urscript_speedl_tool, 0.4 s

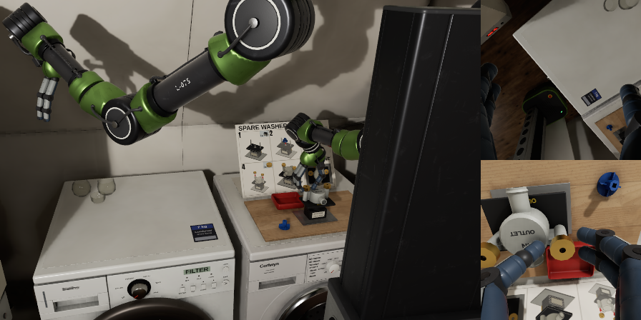R 261 637 1248, -7 100 -1, -95 -7 -30, 35, tips 0 -26 146, 12 25 147, -12 26 147. L -464 305 1035, -3 99 10, 45 -7 89, 126, tips 0 75 145, 12 -74 147, -12 -74 147. Base. Camera 772, 1 40 92, 100 -3 0

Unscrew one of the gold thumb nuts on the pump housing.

speedl(in_tool([0.004, 0.006, -0.001, 0.01, -0.12, 2.16]), a=5) # right
rq_move(183) # right
set_thumb([0.000, -0.002, 0.001]) # right
set_index([0.000, 0.000, 0.000]) # right
set_middle([0.000, 0.000, 0.000]) # right
speedl(in_tool([0.000, 0.000, 0.000, 0.00, 0.00, 0.00]), a=5) # left
rq_move(0) # left
set_thumb([0.000, 0.000, 0.000]) # left
set_index([0.000, 0.000, 0.000]) # left
set_middle([0.000, 0.000, 0.000]) # left
set_base([0.000, 0.000, 0.000])
